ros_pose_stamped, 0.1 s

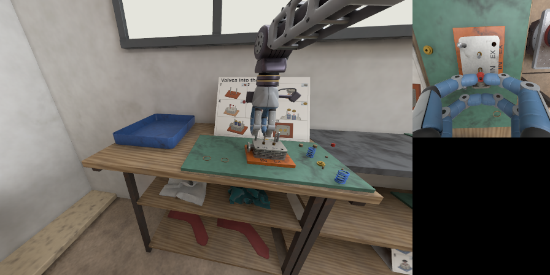R 754 113 91, -1 0 -100, -100 1 1, 8, tips 18 -12 130, 18 11 131, -18 5 129, -18 -6 129. Base. Camera 314 207 261, 90 17 -40, 18 -98 0
pose: {position: {x: 0.7541, y: 0.1131, z: 0.0905}, orientation: {x: 0.703, y: -0.711, z: -0.001, w: 0.002}}
gripper: {position: 0.0077}
thumb: {thumb_x: 0.0184, thumb_y: -0.0124, thumb_z: 0.1303}
index: {index_x: 0.0184, index_y: 0.0113, index_z: 0.1306}
middle: {middle_x: -0.0184, middle_y: 0.0051, middle_z: 0.1291}
ring: {ring_x: -0.0184, ring_y: -0.0055, ring_z: 0.1287}
base: {forward: 0.0000, left: 0.0000, turn_left: 0.000}

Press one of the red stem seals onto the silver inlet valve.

pose: {position: {x: 0.7542, y: 0.1131, z: 0.0857}, orientation: {x: 0.703, y: -0.711, z: -0.001, w: 0.002}}
gripper: {position: 0.0000}
thumb: {thumb_x: 0.0184, thumb_y: -0.0030, thumb_z: 0.1248}
index: {index_x: 0.0184, index_y: -0.0046, index_z: 0.1210}
middle: {middle_x: -0.0184, middle_y: -0.0083, middle_z: 0.1205}
ring: {ring_x: -0.0184, ring_y: 0.0074, ring_z: 0.1208}
base: {forward: 0.0001, left: 0.0000, turn_left: 0.000}
